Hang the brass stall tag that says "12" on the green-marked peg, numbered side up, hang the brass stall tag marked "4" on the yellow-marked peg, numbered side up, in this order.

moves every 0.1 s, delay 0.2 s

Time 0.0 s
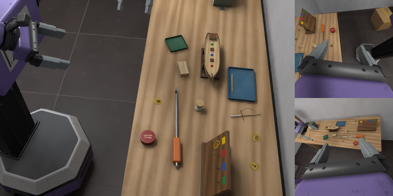C554 R450677414580554525522512403094e357694352 L492714496483563424407516533094e434681588

hold
B502500505
B508500519
B516501538
L502501502 B523501555
R505501502 B528502564
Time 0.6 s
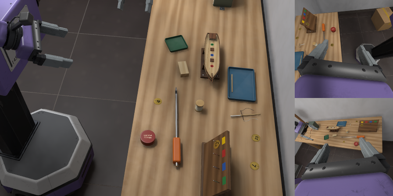C554 R455676418579554529527512404094e366694351 L493713501487563423406516529094e432681590

B529502567
R500500502 L500500501 B528502564
B523501553
B517501537
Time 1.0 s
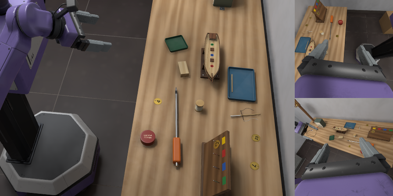C554 R479677435572554543544512411094e402694352 L500714524501563422402516511094e422681600

B508500519
R497499498 L498499498
R497499497 L498498497
hold
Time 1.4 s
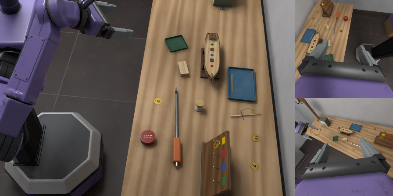C554 R486677442569554548550512414094e415694354 L501714533507563422401516504094e418681603

hold
L502501501
hold
hold
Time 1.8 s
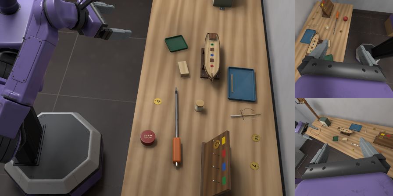C554 R486677442569554548550512414094e415694354 L501714532507563423401516504094e418681602

hold
hold
hold
R503506498498501502493
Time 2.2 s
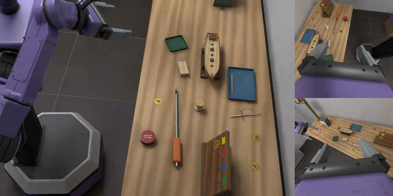C554 R485677442569554548550512414094e415694354 L501713532507563423401516504094e418681602

R507512494496503504479
R512522489493505508500
R517528485490507511483
R520535483488508513500
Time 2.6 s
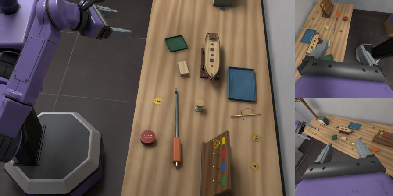C554 R488682439567561542546510412059e416693354 L501713532507563423401516504094e418681602

R522537481487509514485
R522539481486510514500
R521538480486510515500
R521538480486510514500
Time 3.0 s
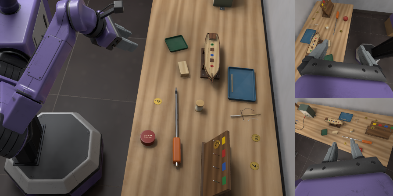C554 R495693434560575526536504407041e420690357 L501713532507563423401516504094e418681602

R521537480487509514500
R523539480489509511500
R525541479492509508500
R528544478496510504500e513513500
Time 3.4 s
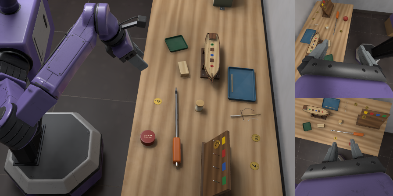C554 R503707427548587507525494403041e426686361 L501713532507563423401516504094e418681602

R531547477500509500500
R533549477502509498500
R534548477502509496500
R532545479502508492500
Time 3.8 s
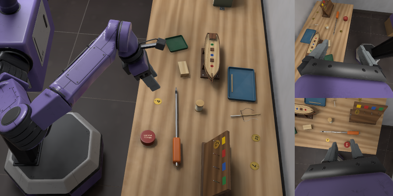C554 R515726418546589499513492401041e430692361 L501713532507563423401516504094e418681602

R531541481502507487500
R530538482502506482500
R531535482503506479500
R531535482503506478500
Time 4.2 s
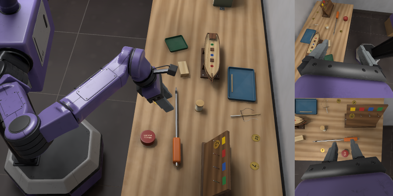C554 R525739411556583496504493400041e431699359 L501714532507563423401516504094e418681602

R531534482503506478500
R530534483502506478500
R529533483502506478500
R529530486502504481500e506520500
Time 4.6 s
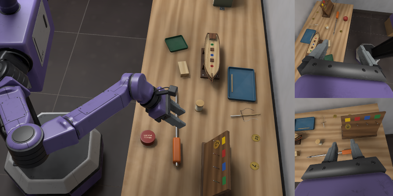C554 R536752405575566493494496400041e430706357 L501713532507563423401516504094e418681602

R529527488502503485500
R531524492
R532522494501501495500
R528517497
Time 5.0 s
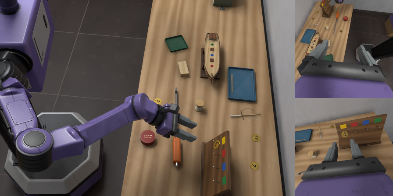C554 R547762400585552490489499401041e434712358 L501713532507563423401516504094e418681602

R521512498
R512505499
hold
hold
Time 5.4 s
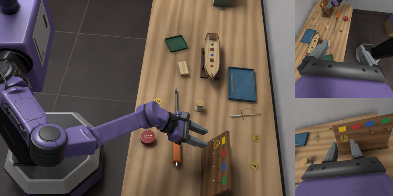C554 R555767399586550490489500401041e440713362 L501714532507563423401516504094e418681602

hold
hold
R503506500500499500496
R507512499
R512517498
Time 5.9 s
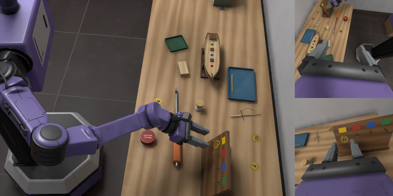C554 R556768399586550491489500401037e441713363 L501713532507563423401516504094e418681602

R516516497
R516513498
R513509498
R510506499
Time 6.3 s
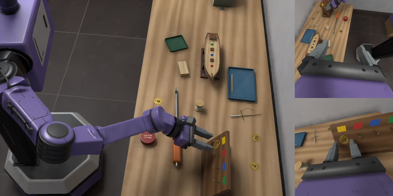C554 R561774398586550491490500401037e445714366 L501714532507563423401516504094e418681602

R507504499
hold
hold
hold
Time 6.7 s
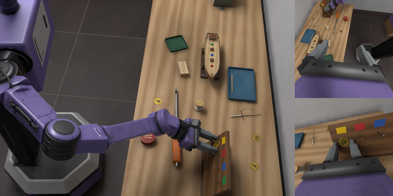C554 R563775398586550491490500401037e447715368 L501713532507563423401516504094e418681602

R501500500500500500497
hold
R501500500500500500497
hold
R501500500500500500497
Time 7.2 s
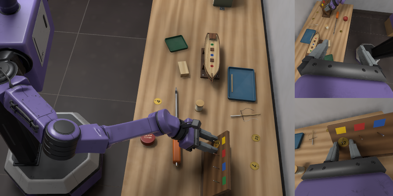C554 R563775398586550491489500401032e447715368 L501713532507563423401516504094e418681602

hold
hold
R500500500500500503497
R500500500501500507497
R499499500501500513497e505487506
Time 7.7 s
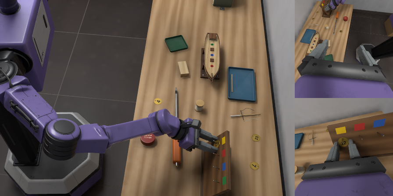C554 R563775398586550491489500401032e447715368 L501713532507563423401516504094e418681602

R499499500502500517497
R499499500502500520500
R499498500502500520500
R499498501502500517500
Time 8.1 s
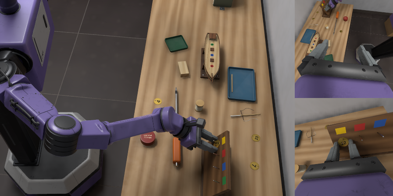C554 R563775398577563492489500401032e450709371 L501713532507563423401516504094e418681602

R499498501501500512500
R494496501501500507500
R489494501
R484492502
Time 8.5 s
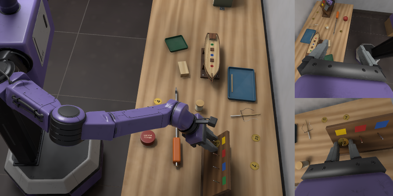C554 R563774398564577493489500401032e452706374 L501714532507563423401516504094e418681602

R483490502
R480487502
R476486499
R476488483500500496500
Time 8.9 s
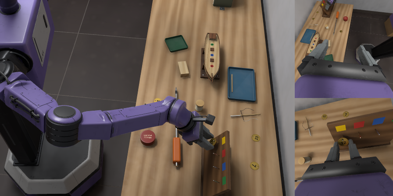C554 R556770399563578493489500401032e448704370 L501713532507563423401516504094e418681602

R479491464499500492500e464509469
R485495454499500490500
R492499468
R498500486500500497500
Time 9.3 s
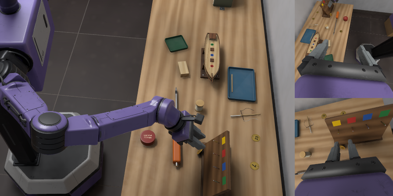C554 R549767391567574493489500401029e437705361 L501713533507563422401516504094e418681602

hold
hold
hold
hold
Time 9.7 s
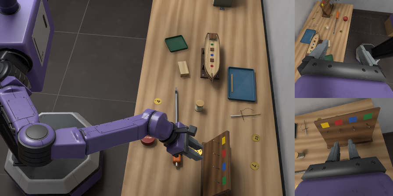C554 R548767386570571492489500401029e434706359 L501714533507563422401516504094e418681602

R498501503500500503503
R496501509501500506509
R494501516501500511500
R492502521502500515506
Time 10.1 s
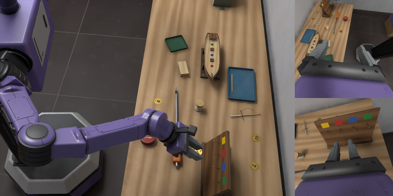C554 R548767386569572493489500401038e435706360 L501713532507563423401516504094e418681602

R490503524502500519500
R489506525503500520500
R490508524502500519500
R493512520502500516500
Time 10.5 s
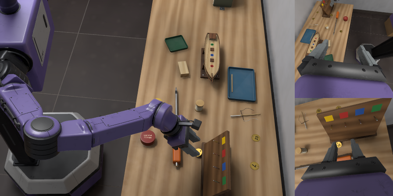C554 R545768393555584494489500401044e441702365 L501713532507563423401516504094e418681602

R499521514501500510500
R503528507
R505529502
R505523500e507511504
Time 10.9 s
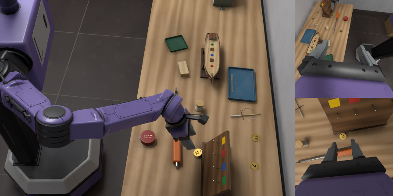C554 R543773400539592496489500401044e448701371 L501713532507563423401516504094e418681602

R503513500e503509501
R501505500
hold
hold
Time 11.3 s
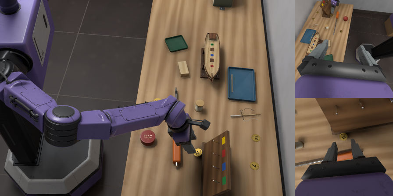C554 R545781400539592496489500401044e449705372 L501714532507563423401516504094e418681602

hold
R503505499500500503497
R506511499501500507495
R509518499501500511500
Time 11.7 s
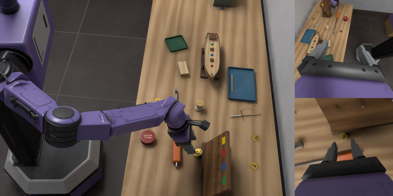C554 R545781400539592496489500401044e450705372 L501713532507563423401516504094e418681602

R511521500501500512500
R510522500501500509500
R508520500501500505500
R505515500
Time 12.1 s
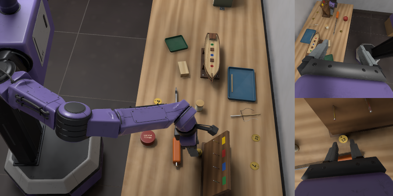C554 R548788400526597497489500401039e457710380 L501714532507563423401516504094e418681602

R503510500
R501506500
hold
hold
